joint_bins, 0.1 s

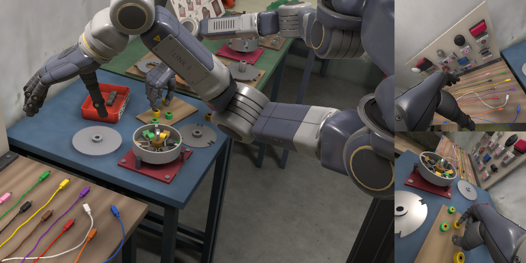R joints 76 72 -101 61 117 -57 -75, 485 -438 42, 0 1 -100, 68 73 1, 18, tips 15 24 125, 15 70 125, 6 43 74, -10 41 66, -21 39 59. L joints -43 75 40 81 -48 -98 -13, 590 66 337, 0 0 -100, -100 0 0, 96, tips 15 12 123, 21 -106 124, 4 -106 125, -13 -107 122, -28 -104 102. Torso joints 623. Base. Camera 351 742 803, 1 -81 -58, -99 -8 9

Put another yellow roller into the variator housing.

126 127 128 126 128 128 128 47 128 128 128 128 128 128 128 128 128 128 128 128 128 128 128 128 128 128 127 128 128 128 255 128 128 128 128 128 128 128 128 128 128 128 128 128 128 128 128 128 128 128
